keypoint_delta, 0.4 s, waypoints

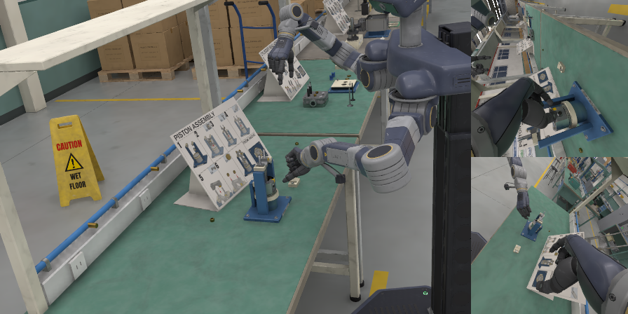R 117 522 1896, 0 100 0, -52 0 -86, 49, tips 15 3 125, 15 90 125, 6 44 74, -10 40 66, -22 39 60. L 71 750 1549, -72 65 25, -33 0 -94, 6, tips 15 -32 124, 16 -61 125, 6 -43 74, -10 -41 66, -21 -39 60. Base. Camera 874, -5 39 92, 99 13 0

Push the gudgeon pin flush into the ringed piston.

R501500500500500504496499496t500500500i500500500m500500500r500499499l501500499 L496504502498500496502500504t500500500i500499500m500500499r500500499l500500500 B500500500
